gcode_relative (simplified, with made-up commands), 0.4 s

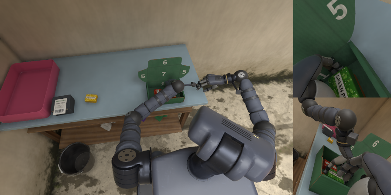R 539 -207 138, 5 49 -87, 9 86 50, 41, tips 15 19 125, 23 75 126, 6 75 126, -9 40 66, -21 39 59. L 600 -40 51, 0 0 -100, -100 -7 0, 76, tips 15 -4 124, 24 -94 125, 6 -95 125, -10 -43 56, -22 -42 51. Base. Camera -15 152 972, 52 -1 -85, -5 -100 -2

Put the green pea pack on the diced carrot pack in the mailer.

T2 G91 G1 X0.3 Y-0.1 Z0.7 A0.0 B0.0 C0.0 S91.6
T2 M100 (thumb) 0.2 16.2 -0.2
T2 M100 (index) 0.1 -11.5 -1.4
T2 M100 (middle) 0.0 -11.5 0.0
T2 M100 (ring) 0.1 1.3 2.2
